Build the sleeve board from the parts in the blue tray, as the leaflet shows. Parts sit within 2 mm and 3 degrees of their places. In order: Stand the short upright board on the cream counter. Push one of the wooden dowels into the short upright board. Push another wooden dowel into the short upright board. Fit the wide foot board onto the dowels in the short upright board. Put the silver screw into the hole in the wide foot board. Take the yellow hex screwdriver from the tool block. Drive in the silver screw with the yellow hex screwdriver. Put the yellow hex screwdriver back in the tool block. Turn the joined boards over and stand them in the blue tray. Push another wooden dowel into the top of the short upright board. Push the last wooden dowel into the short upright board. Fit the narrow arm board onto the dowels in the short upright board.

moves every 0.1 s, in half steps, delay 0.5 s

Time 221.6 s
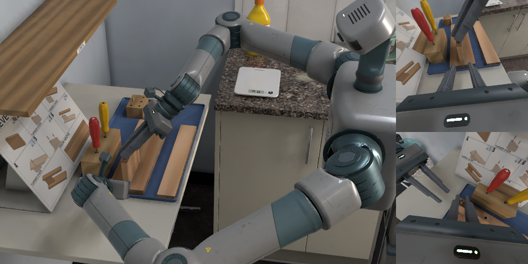C534 R443754588431570480474502597015e528694676 L442767570514557581599500483040e490732453

R503472499503500499500
hold
R503490499
hold
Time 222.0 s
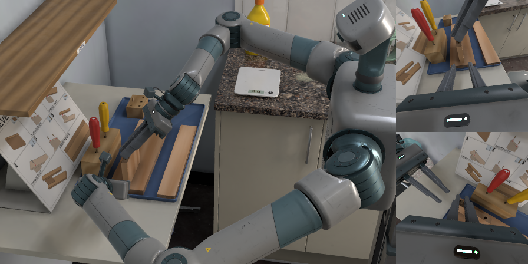C534 R443753588431570481474502597015e528693676 L442766570514557581599500483040e490732453

R503496499500500500485
hold
hold
hold
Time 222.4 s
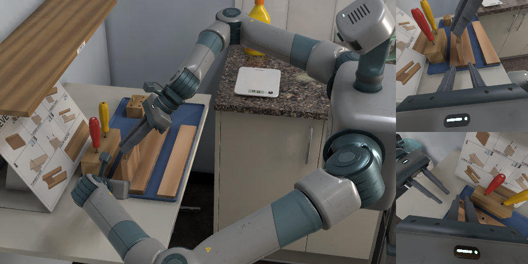C534 R443749588432571482474500597015e528690676 L442766570514557581599500483040e490732453

R502504501
R502512501
R502520501
R502526501
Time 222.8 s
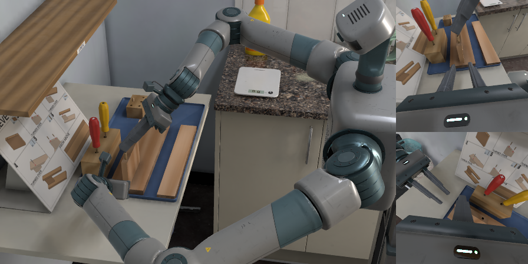C534 R443748588432571482474500597000e528689676 L442766570514557581599500483040e490732453

R502532501e497520498
R502540501e497522498
R502544501e497524498
R502548501e494528494
R502544501e496522495
